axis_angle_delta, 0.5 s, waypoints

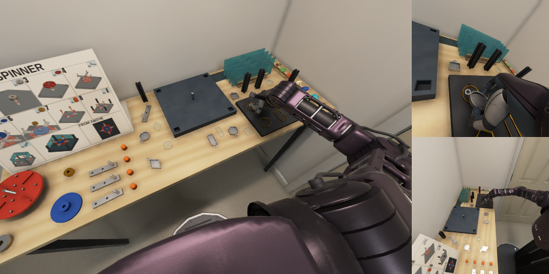R 479 -375 889, 10 15 -98, 81 -59 0, 16, tips 14 19 91, 14 59 92, 5 37 53, -8 35 47, -18 35 43. Base. Camera 115 -26 1392, 50 -17 -85, -33 -95 0

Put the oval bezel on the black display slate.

position: 3.9 -12.1 0.3; rotation: -0.01 0.01 -1.00 36.5; gripper: 0.1; thumb: 0.1 0.6 -0.3; index: 0.1 -0.8 -0.3; middle: 0.0 0.0 0.0; ring: 0.0 0.0 0.0; little: 0.0 0.0 0.0
